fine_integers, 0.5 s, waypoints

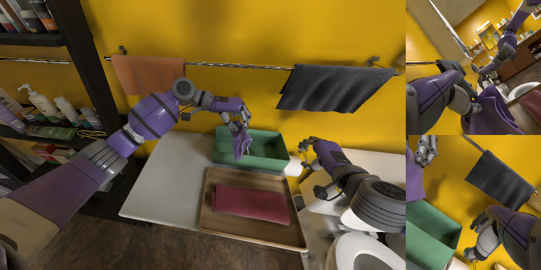R 510 -287 157, 55 0 -84, 84 1 55, 44, tips 15 17 124, 24 76 125, 6 77 125, -10 40 66. L 536 -61 231, 2 -55 -84, -3 84 -55, 5, tips 20 -34 125, 24 -54 126, 6 -53 125, -10 -43 56. Base. Head 9 45. Camera 174 13 534, 70 11 -70, 16 -99 0
50963,-28687,15688,18845,19004,5659,4405,1473,1737,12421,2372,7619,12512,611,7664,12537,-984,4008,6611,53619,-6131,23062,-612,30007,-8947,482,2038,-3380,12530,2440,-5436,12615,601,-5289,12484,-999,-4288,5595,0,0,0,1606,7791

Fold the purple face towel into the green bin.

50951,-28678,15698,18844,19004,5659,4392,1486,1717,12422,2369,7623,12510,608,7667,12533,-983,3999,6620,53606,-6120,23082,-592,30001,-8954,0,1707,-5579,11708,2132,-4232,12133,590,-4451,12030,-998,-4296,5655,485,-725,0,1631,7789
